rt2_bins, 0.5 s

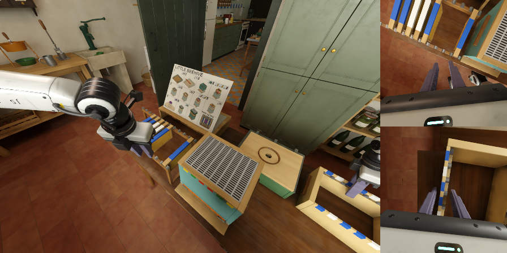R 356 -699 67, -19 -18 -97, -69 72 0, 39. L 411 160 267, 20 -3 -98, -14 -99 0, 30. Base. Camera 152 0 649, 72 0 -70, 0 -100 0

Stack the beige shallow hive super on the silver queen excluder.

0 129 128 113 128 128 128 177 128 128 128 128 128 128 195 128 128 128
